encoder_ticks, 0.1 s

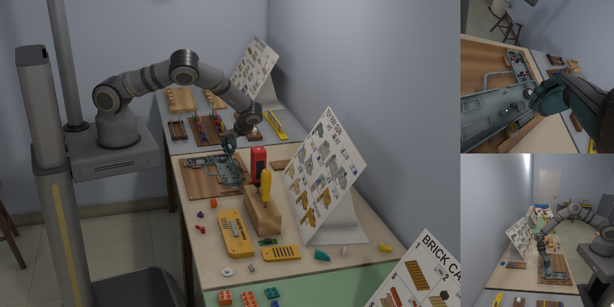R joints 37 60 33 86 2 60 -125, 455 -7 63, 0 0 -100, -34 94 0, 1, tips 13 35 103, 20 49 105, 5 47 104. Torso joints 584. Base. Camera -127 -1506 901, 32 83 -46, 93 -37 -1
2472,2735,2423,3032,2072,2731,624,1,13,35,103,20,49,105,5,47,104,584,0,0,2048

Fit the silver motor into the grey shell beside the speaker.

2469,2736,2423,3032,2070,2735,623,0,12,34,104,20,46,105,5,44,105,584,0,0,2048
